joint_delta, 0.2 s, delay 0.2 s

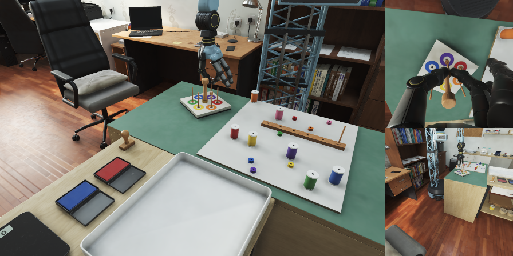R joints 59 58 10 116 -26 11 -100, 413 -390 899, 2 9 -100, 30 95 9, 0, tips 0 -11 175, 30 94 176, 0 12 178, -30 107 171. Torso joints 757. Base. Camera 1555 -166 1390, -80 -23 -56, -26 96 -2

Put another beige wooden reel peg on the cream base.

R519513513491497504490500t500512495i500500500m500482492r500502499 B500500500
